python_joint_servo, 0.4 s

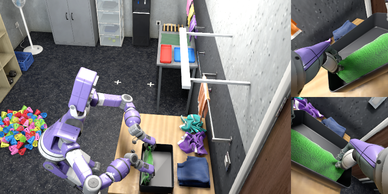R joints 96 53 -83 109 39 -64 65, 562 -183 883, 5 0 -100, 100 2 5, 5, tips 14 33 125, 22 52 126, 5 54 126, -13 49 122. L joints 95 27 -82 103 31 -82 78, 558 26 883, 5 0 -100, -100 -2 -5, 7, tips 15 -33 125, 22 -56 126, 6 -54 127, -12 -47 122. Torso joints 418. Base. Camera 595 -1127 2391, -5 75 -66, 100 9 2
right.servo_j([1.671, 0.918, -1.448, 1.905, 0.675, -1.121, 1.138])
right.gripper.move(0.005)
right.move_thumb(0.014, 0.033, 0.125)
right.move_index(0.022, 0.052, 0.126)
right.move_middle(0.005, 0.054, 0.126)
right.move_ring(-0.013, 0.049, 0.122)
left.servo_j([1.655, 0.469, -1.437, 1.795, 0.545, -1.435, 1.360])
left.gripper.move(0.007)
left.move_thumb(0.015, -0.033, 0.125)
left.move_index(0.022, -0.056, 0.126)
left.move_middle(0.006, -0.054, 0.127)
left.move_ring(-0.012, -0.047, 0.122)
torso.move(0.418)
base.move(0.000, 0.000, 0.000)

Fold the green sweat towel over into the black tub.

right.servo_j([1.648, 0.825, -1.452, 1.702, 0.692, -1.024, 1.062])
right.gripper.move(0.000)
right.move_thumb(0.020, 0.075, 0.105)
right.move_index(0.018, 0.028, 0.115)
right.move_middle(0.005, 0.040, 0.119)
right.move_ring(-0.012, 0.047, 0.121)
left.servo_j([1.646, 0.415, -1.454, 1.596, 0.556, -1.310, 1.299])
left.gripper.move(0.000)
left.move_thumb(0.020, -0.071, 0.106)
left.move_index(0.019, -0.033, 0.115)
left.move_middle(0.005, -0.039, 0.119)
left.move_ring(-0.013, -0.047, 0.121)
